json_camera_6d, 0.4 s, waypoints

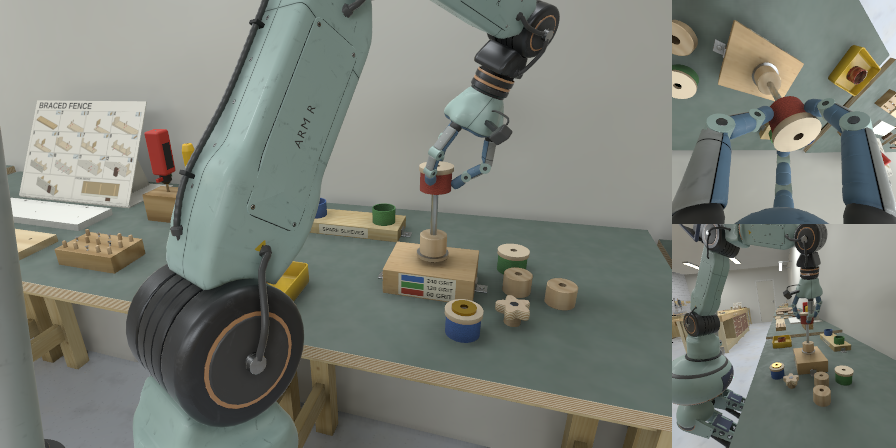R 186 -84 785, -33 81 49, -88 -45 15, 47, tips 0 -23 146, 31 16 148, -32 17 149. Base. Camera 458, -5 -92 -40
{"arm": {"position": [0.186, -0.084, 0.785], "rotation": [-0.346, 0.383, -0.857, -0.880, -0.450, 0.154], "gripper": 0.047, "thumb": [0.000, -0.023, 0.146], "index": [0.031, 0.016, 0.148], "middle": [-0.032, 0.017, 0.149]}, "base": [0.000, 0.000, 0.000]}

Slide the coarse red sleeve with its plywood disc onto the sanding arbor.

{"arm": {"position": [0.188, -0.025, 0.811], "rotation": [-0.346, 0.383, -0.857, -0.880, -0.450, 0.154], "gripper": 0.032, "thumb": [0.000, -0.021, 0.146], "index": [0.023, 0.014, 0.146], "middle": [-0.023, 0.015, 0.147]}, "base": [0.000, 0.000, 0.000]}
